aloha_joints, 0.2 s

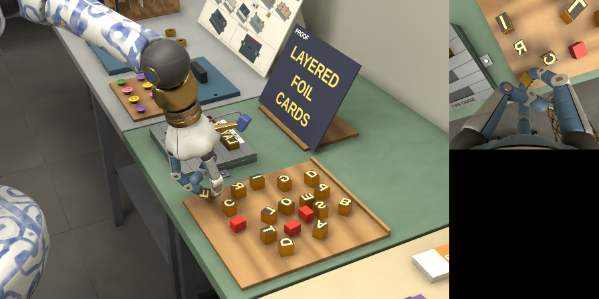R joints -37 69 -84 123 86 67 82, 457 -170 33, 19 -10 -98, -96 -20 -17, 28, tips 0 29 103, 16 8 147, -17 8 148. Torso joints 540. Base. Camera -186 -798 689, 62 56 -54, 65 -76 -4
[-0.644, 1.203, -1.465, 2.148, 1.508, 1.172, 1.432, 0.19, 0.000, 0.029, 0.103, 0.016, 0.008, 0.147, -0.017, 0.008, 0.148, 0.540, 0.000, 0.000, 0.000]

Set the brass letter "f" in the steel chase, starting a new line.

[-0.647, 1.287, -1.476, 1.984, 1.304, 1.228, 1.596, 0.09, 0.000, 0.028, 0.102, 0.003, 0.005, 0.141, -0.005, 0.007, 0.143, 0.540, 0.000, 0.000, 0.000]
